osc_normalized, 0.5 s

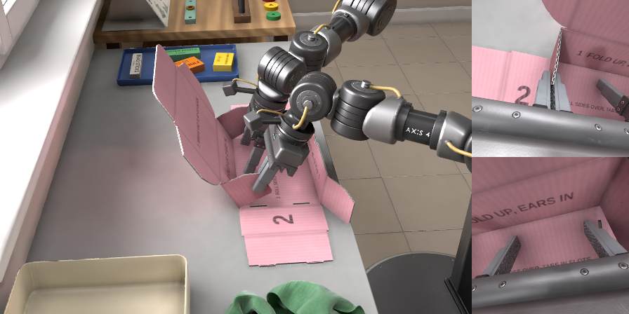R 506 -41 17, 33 -2 -94, -6 -100 0, 99. L 504 122 60, 46 -2 -89, -5 -100 0, 3. Base. Camera 632 1035 775, -8 -81 -58, -99 11 -3

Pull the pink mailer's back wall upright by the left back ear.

[0.000, 0.000, 0.000, 0.000, 0.000, 0.000, -0.81, -0.070, 0.007, -0.195, -0.007, -0.098, 0.000, 0.94, 0.000, 0.000, 0.000]
